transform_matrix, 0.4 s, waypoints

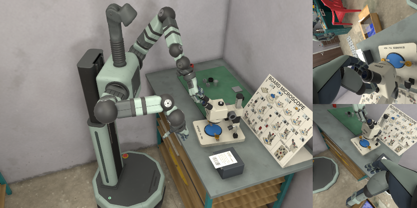R 378 -307 253, -48 5 -88, 71 60 -35, 81, tips 13 -10 103, 18 89 104, 3 90 105, -11 90 102. L 476 -1 252, 67 27 -70, 2 93 38, 42, tips 13 -12 104, 19 -66 106, 5 -66 105, -8 -34 53. Base. Camera 527 -1217 1209, -18 75 -64, 98 20 -4
right matrix: -0.511 0.714 -0.478 0.378 0.796 0.603 0.051 -0.307 0.325 -0.354 -0.877 0.253; gripper: 0.081; thumb: 0.013 -0.010 0.103; index: 0.018 0.089 0.104; middle: 0.003 0.090 0.105; ring: -0.011 0.090 0.102
left matrix: -0.745 0.023 0.666 0.476 0.266 0.926 0.266 -0.001 -0.611 0.376 -0.696 0.252; gripper: 0.042; thumb: 0.013 -0.012 0.104; index: 0.019 -0.066 0.106; middle: 0.005 -0.066 0.105; ring: -0.008 -0.034 0.053
base: 0.000 0.000 0.000

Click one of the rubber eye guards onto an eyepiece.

right matrix: -0.511 0.714 -0.478 0.378 0.796 0.603 0.050 -0.307 0.324 -0.355 -0.877 0.253; middle: 0.003 0.089 0.105
left matrix: -0.745 0.023 0.666 0.459 0.266 0.926 0.266 -0.008 -0.611 0.376 -0.697 0.268; gripper: 0.041; thumb: 0.013 -0.013 0.104; ring: -0.008 -0.034 0.056
